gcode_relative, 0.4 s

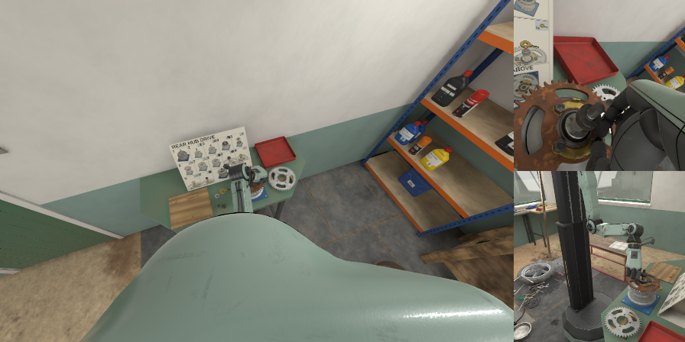R 547 -114 145, -5 7 -100, 53 -84 -9, 0, tips 22 41 129, 25 68 131, 8 52 81, -13 49 72. Base. Head -14 58. Camera 97 -16 993, 52 -13 -84, -24 -97 0

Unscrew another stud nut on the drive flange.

G91 G1 X0.9 Y-0.9 Z0.2 A-0.2 B0.2 C14.1 S0.4
M100 (middle) 0.0 -0.1 -2.4
M100 (ring) 0.0 1.0 -1.6
